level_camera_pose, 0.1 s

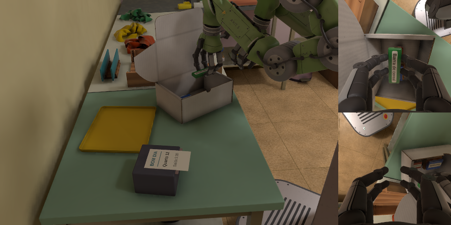R 253 473 1056, -27 96 8, -84 -20 -51, 25, tips 18 -20 146, 18 21 147, -18 21 147, -18 -21 146. L 114 485 1044, -9 99 12, 54 15 -83, 25, tips 18 20 146, 18 -21 146, -18 -21 146, -18 20 146. Base. Camera 615, -3 54 84, 100 5 0
R563618514473596508416480449025t500500500i500500500m500500500r500500500 L528621511491599512554515417025t500500500i500500500m500500500r500500500 B500500500

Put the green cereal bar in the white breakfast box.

L528624511492599511554513417010t500495498i500508498m500507498r500493498
